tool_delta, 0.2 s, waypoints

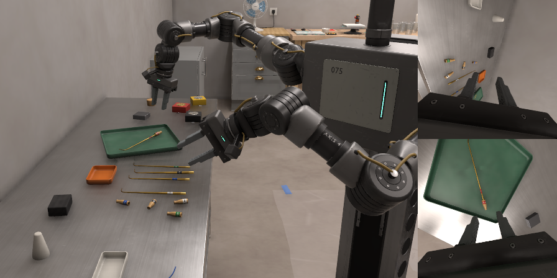R -195 466 1628, -19 97 13, -83 -23 51, 40. L -50 395 959, -82 52 22, -52 -85 5, 40. Camera 606, 0 35 94, 100 0 0

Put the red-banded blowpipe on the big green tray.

done
